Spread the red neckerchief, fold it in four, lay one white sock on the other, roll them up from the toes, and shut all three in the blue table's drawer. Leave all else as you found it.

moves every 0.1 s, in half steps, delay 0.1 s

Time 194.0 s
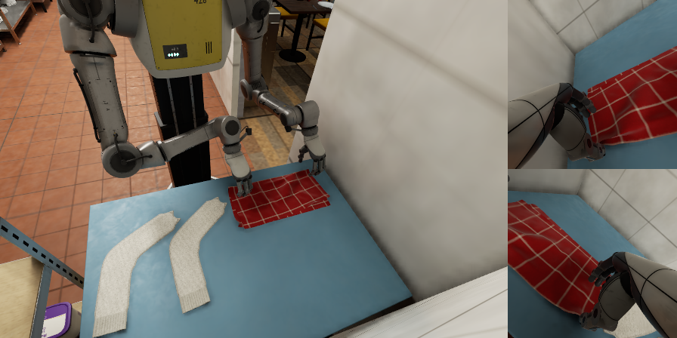C548 R507681390496600505557506418059t512513634i525588635m507589636r489589631e414634370 L572680420497600505438494578060t512487634i525411636m507411636r489411632e512647509

R522476470498462496500 L477478490496478498500e487504493
R522476472498462496500 L479476489496480496500e496502498
R522476472496462496500 L479476489498480496500e504500498
R522474472498464496500 L479476489498480496500e504500494
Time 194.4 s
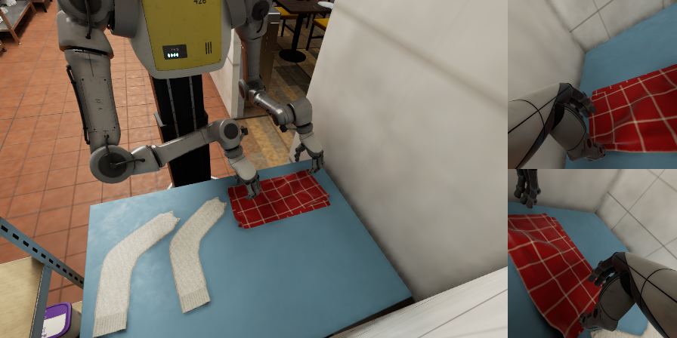C548 R511677385497600502575504434059t512513634i525588635m507589636r489589631e414626359 L568676418498600503428497569060t512487634i525411636m507411636r489411632e511647508

R520476473498466496500 L479476489498480496500e499502490
R516480475498468496500 L481480491498484498500e497504488
R511484481498474496500 L485484493498486498500e501504490
R507488487500484498500 L490488497498490498500e504502494
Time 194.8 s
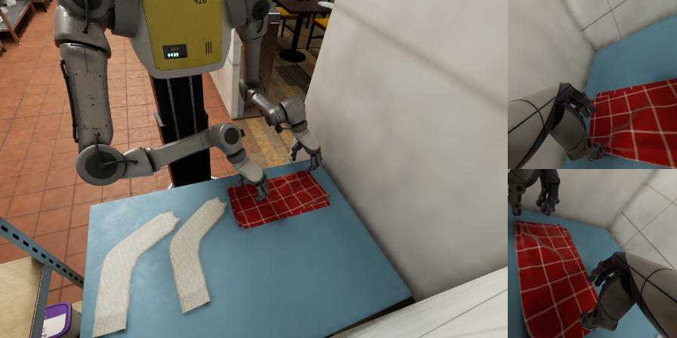C548 R516672379499600499589501454059t512513634i525588635m507589636r489589631e414618351 L565672415499600501419499559060t512487634i525411636m507411636r489411632e510648506

hold
hold
hold
hold
